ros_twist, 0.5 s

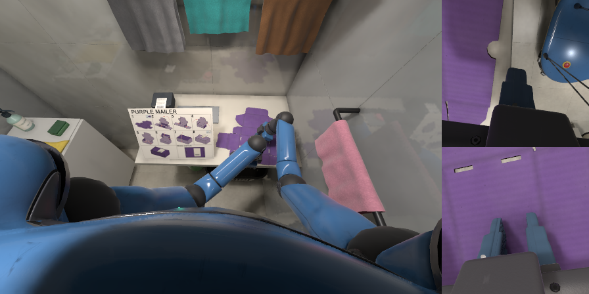R 585 -110 19, 0 43 -91, 100 -1 0, 26. L 424 -84 22, 1 0 -100, -100 0 -1, 0. Base. Camera 91 10 802, 47 7 -88, 15 -99 0

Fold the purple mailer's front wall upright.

right_twist: {linear: {x: -0.005, y: -0.001, z: -0.004}, angular: {x: 0.00, y: 0.00, z: 0.00}}
right_gripper: {position: 0.026}
left_twist: {linear: {x: 0.007, y: -0.003, z: -0.007}, angular: {x: 0.00, y: 0.00, z: 0.00}}
left_gripper: {position: 0.000}
cmd_vel: {linear: {x: 0.000, y: 0.000}, angular: {z: 0.000}}
